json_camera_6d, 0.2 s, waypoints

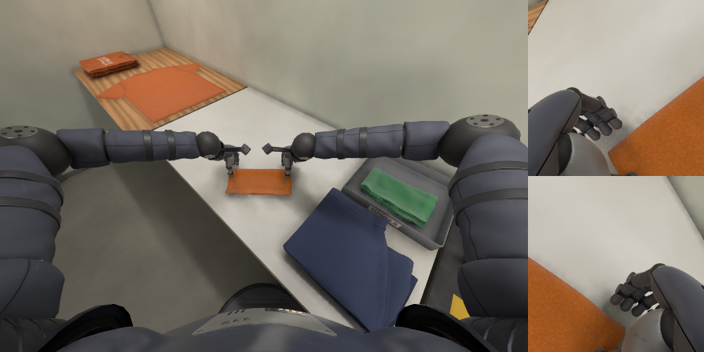R 86 -27 695, -5 67 74, -3 -74 67, 52, tips 15 13 124, 20 80 126, 4 81 125, -13 81 122, -28 82 109. L -120 -31 699, 5 67 74, -12 74 -67, 51, tips 15 -14 124, 21 -80 126, 4 -80 125, -13 -81 122, -27 -83 109. Base. Head 0 52. Camera 562, 0 -62 -78
{"right": {"position": [0.086, -0.027, 0.695], "rotation": [-0.998, -0.008, -0.056, -0.032, -0.740, 0.672], "gripper": 0.052, "thumb": [0.015, 0.013, 0.124], "index": [0.020, 0.080, 0.126], "middle": [0.004, 0.081, 0.125], "ring": [-0.013, 0.081, 0.122], "little": [-0.028, 0.082, 0.109]}, "left": {"position": [-0.120, -0.031, 0.699], "rotation": [0.992, 0.057, -0.116, -0.121, 0.737, -0.665], "gripper": 0.051, "thumb": [0.015, -0.014, 0.124], "index": [0.021, -0.080, 0.126], "middle": [0.004, -0.080, 0.125], "ring": [-0.013, -0.081, 0.122], "little": [-0.027, -0.083, 0.109]}, "base": [0.000, 0.000, 0.000], "head": [0.000, 0.901]}

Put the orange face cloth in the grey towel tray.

{"right": {"position": [0.088, -0.023, 0.702], "rotation": [-0.998, -0.009, -0.056, -0.031, -0.740, 0.672], "gripper": 0.052, "thumb": [0.015, 0.013, 0.124], "index": [0.021, 0.081, 0.126], "middle": [0.004, 0.081, 0.125], "ring": [-0.013, 0.081, 0.122], "little": [-0.028, 0.082, 0.109]}, "left": {"position": [-0.121, -0.026, 0.706], "rotation": [0.992, 0.057, -0.116, -0.120, 0.737, -0.665], "gripper": 0.051, "thumb": [0.015, -0.014, 0.124], "index": [0.021, -0.080, 0.126], "middle": [0.004, -0.081, 0.125], "ring": [-0.013, -0.082, 0.122], "little": [-0.027, -0.083, 0.109]}, "base": [0.000, 0.000, 0.000], "head": [-0.001, 0.901]}
